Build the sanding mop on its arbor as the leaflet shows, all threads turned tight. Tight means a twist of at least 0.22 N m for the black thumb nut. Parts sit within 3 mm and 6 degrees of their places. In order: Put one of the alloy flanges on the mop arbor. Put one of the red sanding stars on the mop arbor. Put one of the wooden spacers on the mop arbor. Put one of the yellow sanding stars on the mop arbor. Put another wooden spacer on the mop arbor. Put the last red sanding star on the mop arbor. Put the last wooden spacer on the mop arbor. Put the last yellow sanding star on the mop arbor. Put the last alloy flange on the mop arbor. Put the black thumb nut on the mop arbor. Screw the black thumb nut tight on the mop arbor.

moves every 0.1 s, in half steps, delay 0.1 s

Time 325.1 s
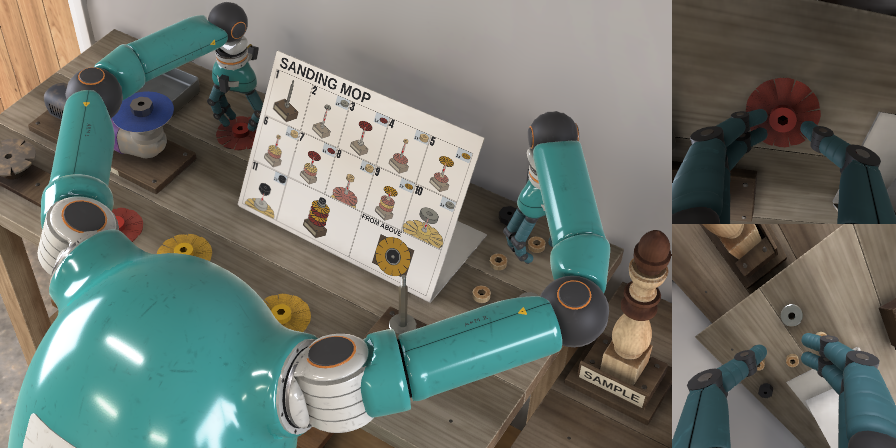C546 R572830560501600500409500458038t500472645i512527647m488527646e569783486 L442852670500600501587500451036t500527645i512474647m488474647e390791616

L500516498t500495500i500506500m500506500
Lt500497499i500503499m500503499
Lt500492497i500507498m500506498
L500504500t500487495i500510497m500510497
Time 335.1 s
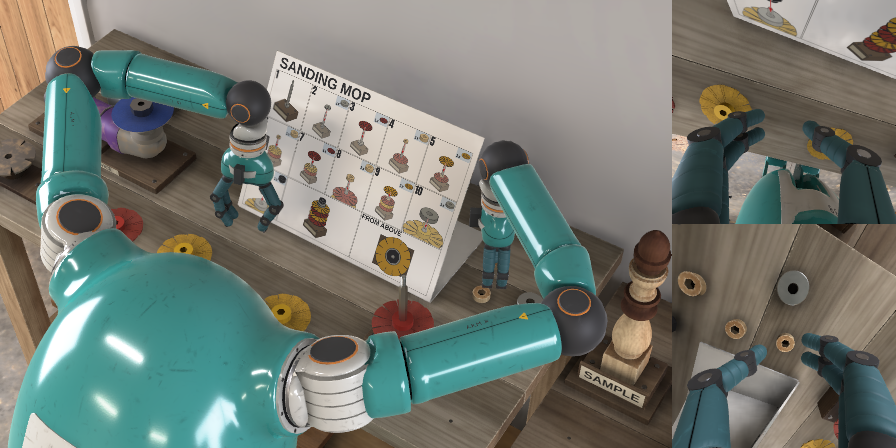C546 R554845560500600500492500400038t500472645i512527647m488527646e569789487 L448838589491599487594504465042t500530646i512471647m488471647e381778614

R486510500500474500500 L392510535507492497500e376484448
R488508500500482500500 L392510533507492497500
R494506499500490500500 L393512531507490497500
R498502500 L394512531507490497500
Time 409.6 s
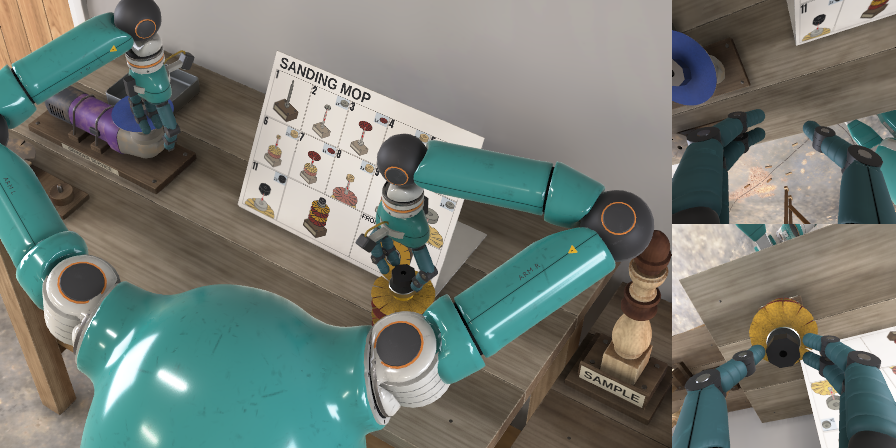C546 R515815533500600500426500567041t500470645i512529647m488529647e583761503 L416804607500600500558500419042t500530645i512471646m488471647e357768567

R500500500498390500500e501512508
R500500500500390500500
R500500500500388500500
R500500500498388498500e501510510
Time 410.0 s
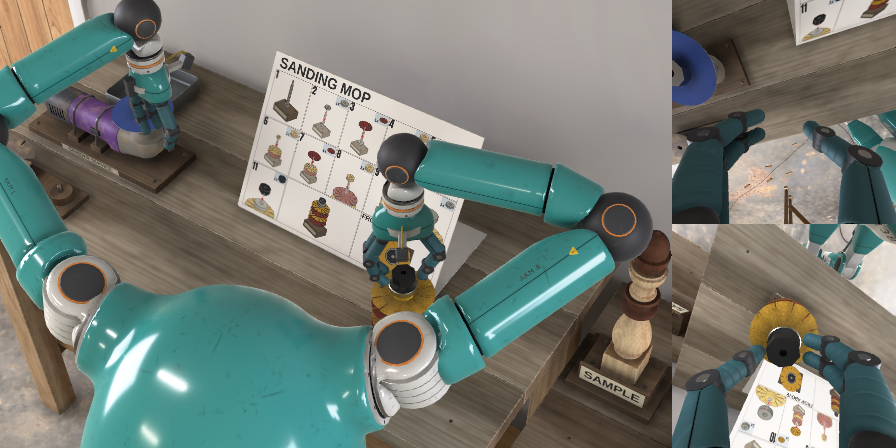C546 R515815533499600500400499491041t500470645i512529647m488529647e584764505 L416804607500600500558500419042t500530645i512471646m488471647e357768567

R500500500498390498500
R500500500498390500500
R500502500498390500500e501514508
R500500502498388500500
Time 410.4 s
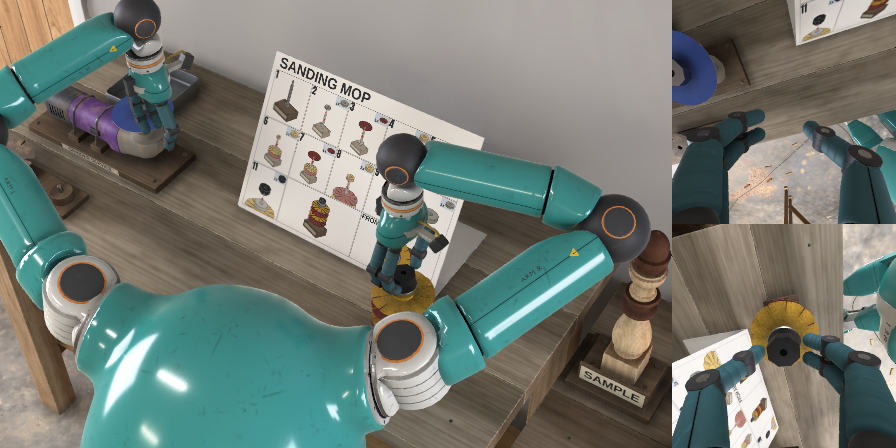C546 R515815533500600500439500420041t500470645i512529647m488529647e584767507 L416804607500600500558500419042t500530645i512471646m488471647e357768567

R500500500500388500500
R500500500500390500500e501516508
R500500500498390500500
R500500500498388500500t500503500i500496500m500496500e499514510
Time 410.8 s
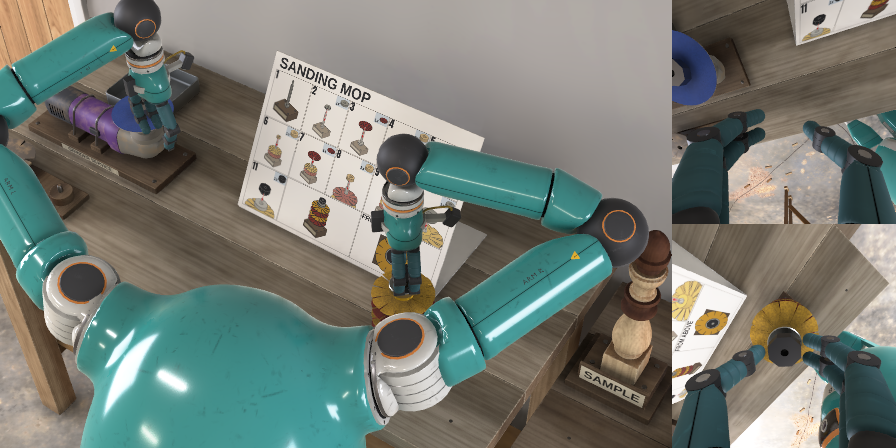C546 R515815534500600500518500402041t500470645i512529647m488529647e584770509 L416804607500600500558500419042t500530645i512471646m488471647e357768567

R500502500498388500500t500511500i500489500m500489500
R500500500500396500500t500503500i500497500m500497500
R500500500500436500500t500501500i500498500m500498500
R500500500500476498500t500502499i500498499m500497499
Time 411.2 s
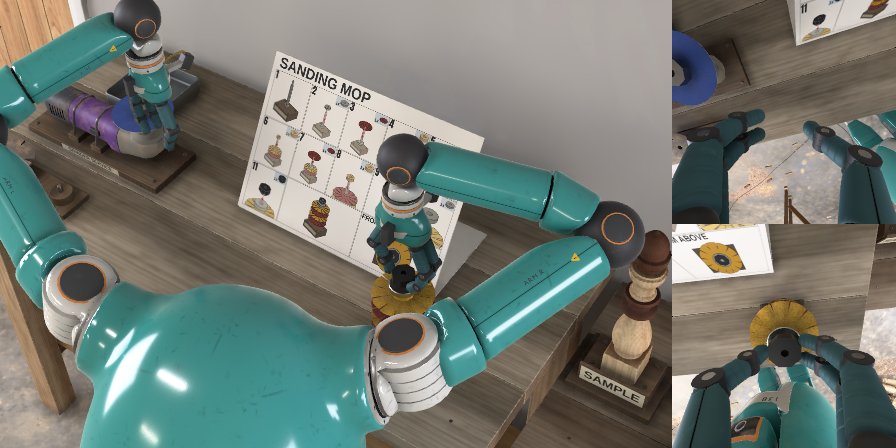C546 R515815533500600500584500445031t500476645i512524647m488523647e584774511 L416804607500600500558500419042t500530645i512471646m488471647e357768567

Rt500508498i500493498m500493498
Rt500513496i500490497m500489497
R500500500500508500500t500513496i500490497
R500500500500546502500m500489497e501488490
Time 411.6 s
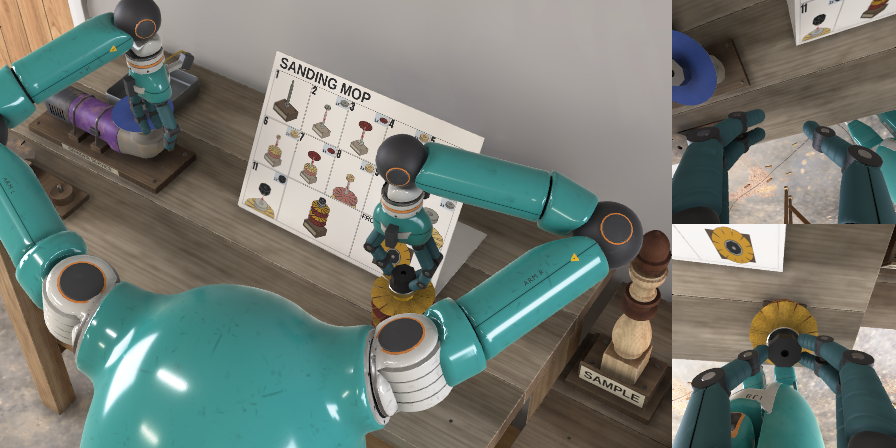C546 R515816533500600500589500455029t500476645i512522646m488523647e584775512 L416804607500600500558500419042t500530645i512471646m488471647e357768567

R500500500502584502500
R500500500502602500500
R500500500502606500500e499482490
R500500500502606500500
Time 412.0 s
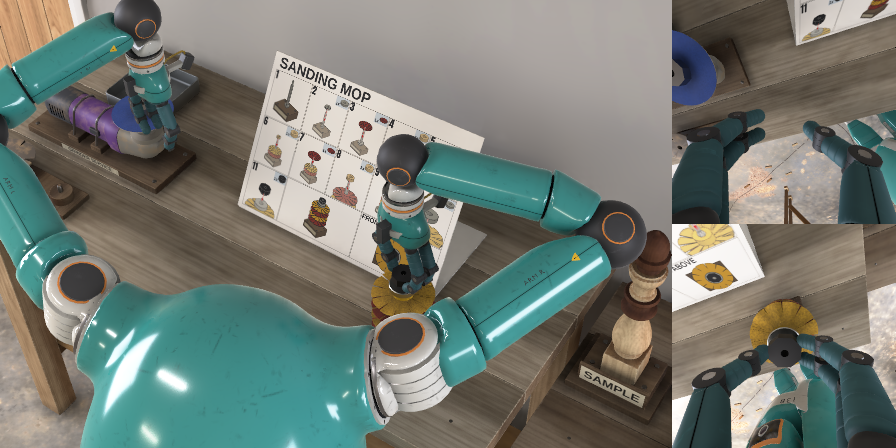C546 R515816533500600500555500416029t500477645i512522646m488523646e584772510 L416804607500600500558500419042t500530645i512471646m488471647e357768567

R500500500502606500500e500480488
R500500500500606500500
R498498500502606502500
R498500500502606500500
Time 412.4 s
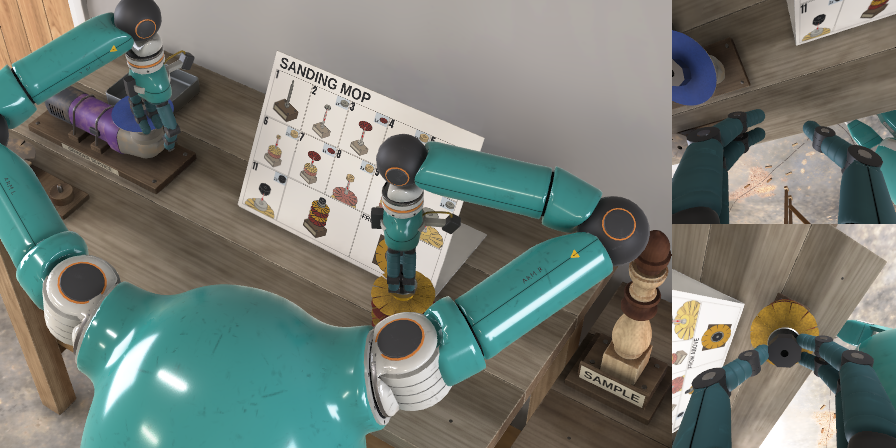C546 R515816533500600500479500402029t500477645i512522646m488522646e584768508 L416804607500600500558500419042t500530645i512471646m488471647e357768567

R498500500502606500500e497482492
R498498500502606500500
R498500500502606500500
R498500500502606500500
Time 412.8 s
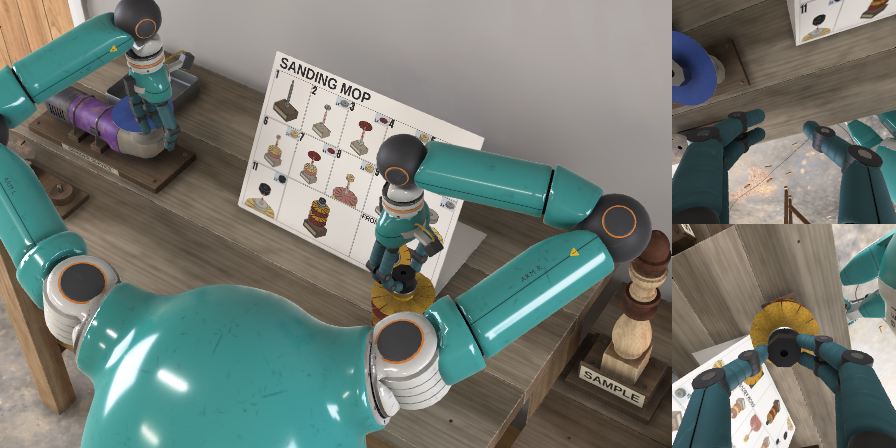C546 R515816533500600500416500446029t500476645i512521646m488522646e584765506 L416804607500600500558500419042t500530645i512471646m488471647e357768567

R498500500502606502500e497484490
R498500500502606502500
R498500500502606500500
R498500502500606500500
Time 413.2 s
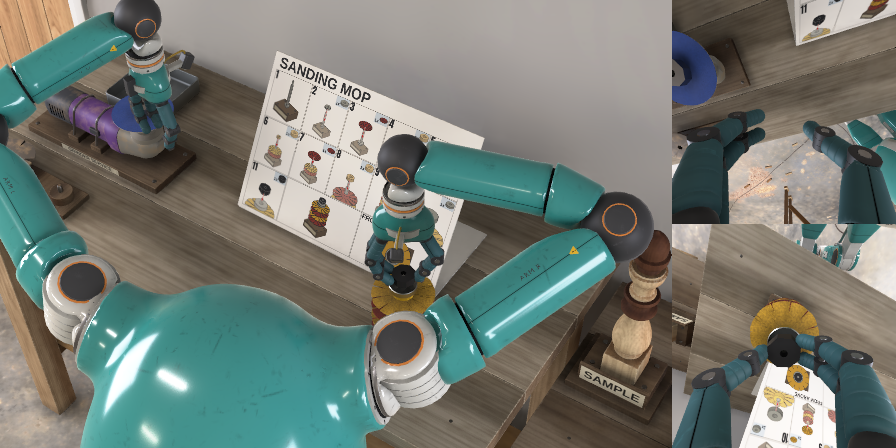C546 R515816533500600500402500522029t500476645i512521646m488522646e584762504 L416804607500600500558500419042t500530645i512471646m488471647e357767567

R498500502500606500500t500513496i500493499e499486492
R498500500502606500500
R498498500502606500500
R500500500502606500500
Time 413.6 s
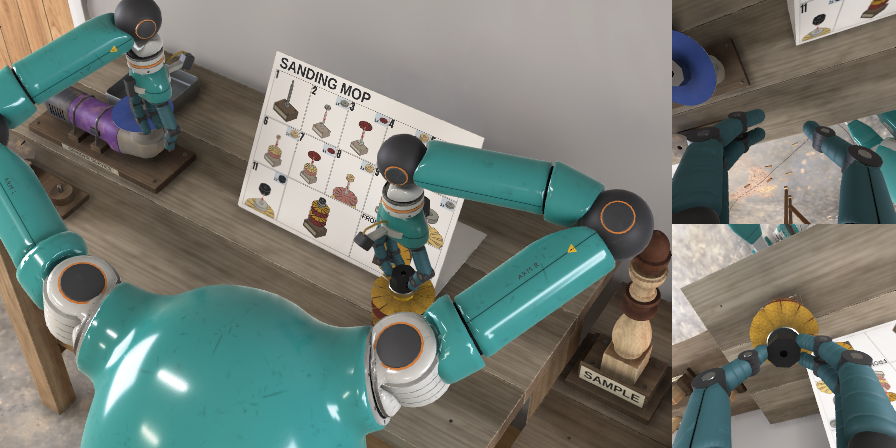C546 R515816533500600500447500585029t500476645i512521646m488522646e583760503 L416804607500600500558500419042t500530645i512471646m488471647e357768567

R498500500502606500500e497486493
R498500500502606500500
R498500502502606500500
R498500502500606500500
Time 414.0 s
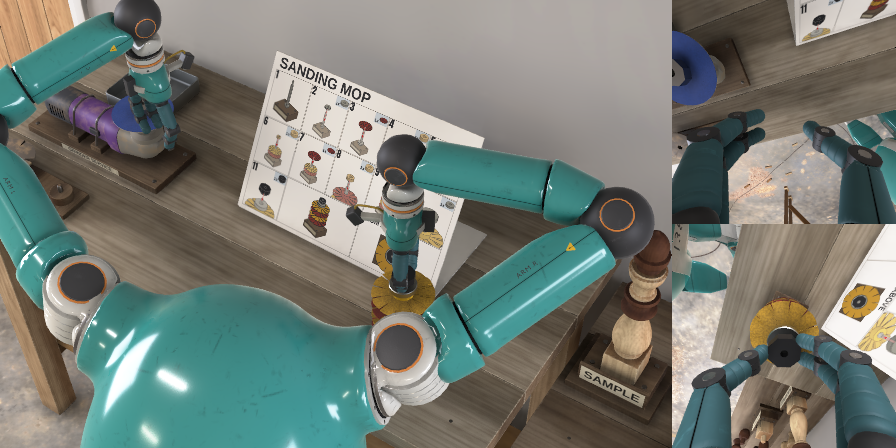C546 R515816533500600500523500597028t500476645i512521646m488522647e583757501 L416804607500600500558500419042t500530645i512471646m488471647e357768567

R498500502502606500500e495484493
R500500500502606500500
R500500500502606500500t500510497i500494498m500492498
R498500502502606500500t500503499i500498499m500497499
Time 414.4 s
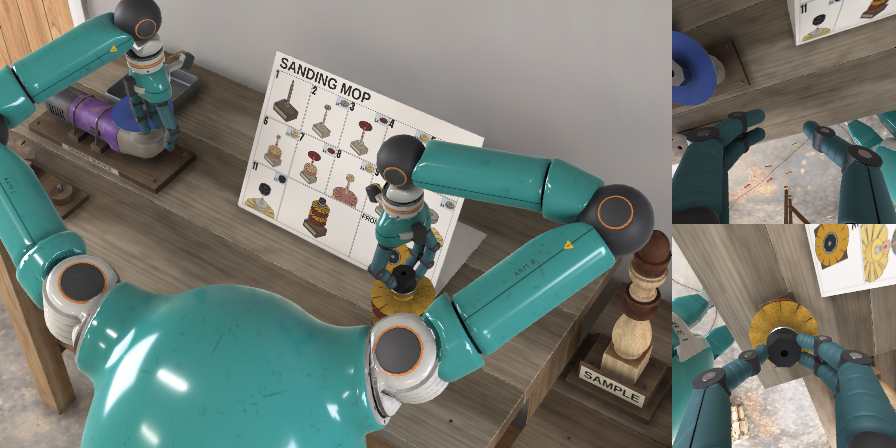C546 R515816533500600500586500552028t500476645i512521647m488522647e582755500 L416804607500600500558500419042t500530645i512471646m488471647e357768567

R498500502502600500500t500499500i500501500m500501500
R500500500500564500500t500497500i500502500m500502500
R500500500t500496500i500503500m500503500
Rt500495500i500504500m500504500
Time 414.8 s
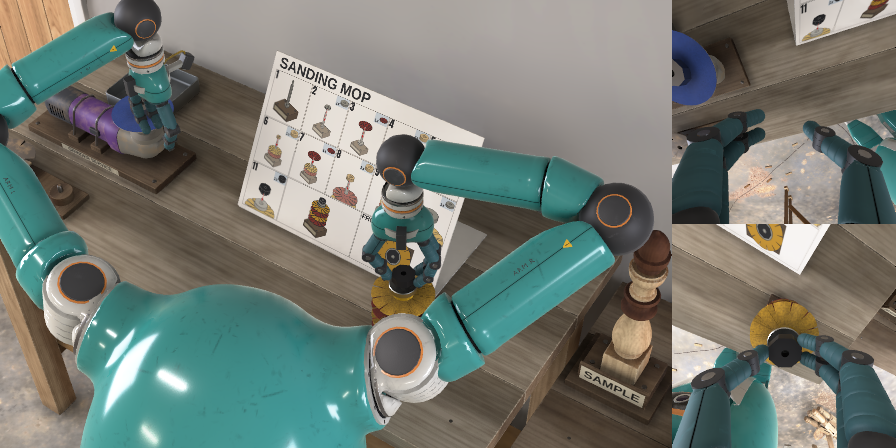C546 R515816534500600500599500488032t500475645i512523647m488525647e582754500 L416804607500600500558500419042t500530645i512471646m488471647e357768567

Ri500506500m500504500
hold
R500500500500492500500i500503500e499494496
R500500500500456500500i500501500
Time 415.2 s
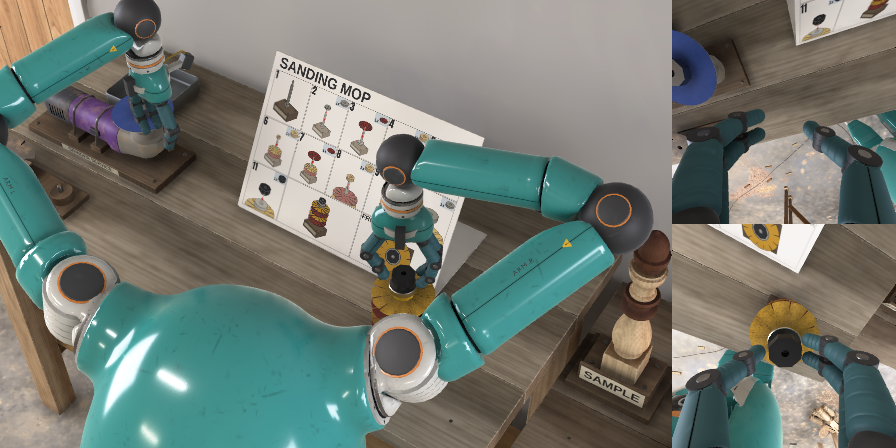C546 R515816533500600500599500487041t500470645i512528647m488529647e581754500 L416804607500600500558500419042t500530645i512471646m488471647e357768567

R500500500500418500500
R500500500498398500500
R500500500498394500500
R500500500498394500500e504506503
